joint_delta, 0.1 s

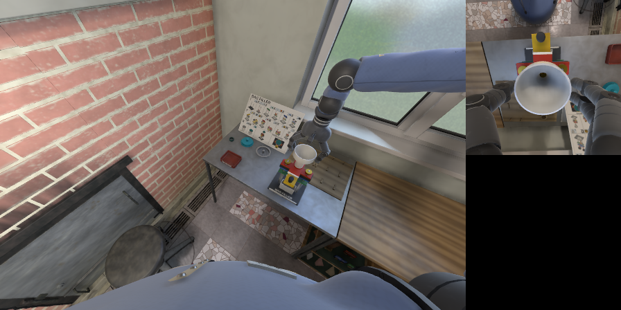R joints 112 53 -120 121 -73 4 105, 636 -324 1096, 0 0 -100, 63 77 0, 102, tips 0 -63 177, 15 61 178, -15 61 178. Torso joints 859. Base. Head 2 50. Camera 134 -5 1670, 64 3 -77, 4 -100 0

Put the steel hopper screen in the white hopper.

R517502507503487517502510t500495500i500506500m500505500
